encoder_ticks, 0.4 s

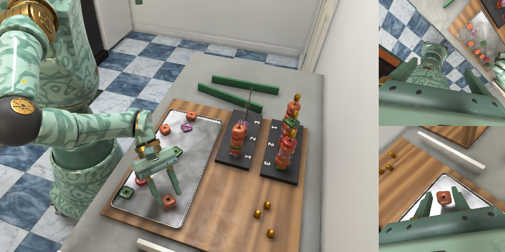R joints 22 85 -53 118 50 -93 -30, 357 -561 881, 27 -65 -72, -93 -38 -1, 46. L joints 132 1 -87 88 164 -115 127, 342 -67 1237, 0 0 -100, 0 -100 0, 110. Torso joints 346. Base. Camera 340 -984 1539, 12 71 -69, 98 -17 0
2301,3020,1442,3386,2619,989,1701,46,3552,2062,1053,3051,3913,740,3495,110,346,0,0,2048

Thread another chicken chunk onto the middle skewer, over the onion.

2288,2981,1431,3346,2578,1006,1701,46,3552,2062,1053,3051,3913,740,3495,110,346,0,0,2048
